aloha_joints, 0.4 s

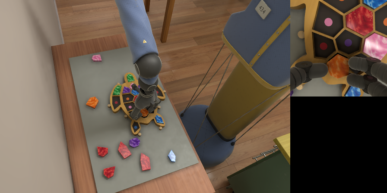R joints 95 20 -118 112 -64 -4 -18, 626 -28 911, -3 -1 -100, -96 -29 3, 31, tips 0 -29 159, 15 25 161, -15 25 160. Torso joints 829. Camera 886 384 1813, -28 -46 -84, -91 42 8
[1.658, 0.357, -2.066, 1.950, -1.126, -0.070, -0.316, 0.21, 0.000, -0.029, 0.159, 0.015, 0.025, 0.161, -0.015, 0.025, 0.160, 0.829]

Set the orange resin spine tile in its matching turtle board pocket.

[1.653, 0.361, -2.064, 1.945, -1.117, -0.064, -0.337, 0.11, 0.000, -0.025, 0.158, 0.015, 0.021, 0.159, -0.015, 0.023, 0.159, 0.829]
